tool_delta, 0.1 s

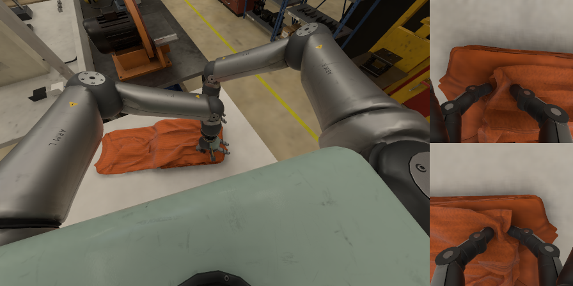R -47 659 467, -14 99 2, 98 14 13, 17, tips 0 -19 145, 23 103 129, 0 16 147, -23 103 129. L -34 662 283, -9 100 0, -99 -9 -12, 23, tips 0 20 145, 23 -99 132, 0 -20 146, -23 -101 130. Base. Camera 738, 0 90 44, 100 0 0

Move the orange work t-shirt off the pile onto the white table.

R500498502502500500492t500503500i500501500m500495500r500499500 L499503501497500500494t500496501i500496496m500503501r500498498 B500500500
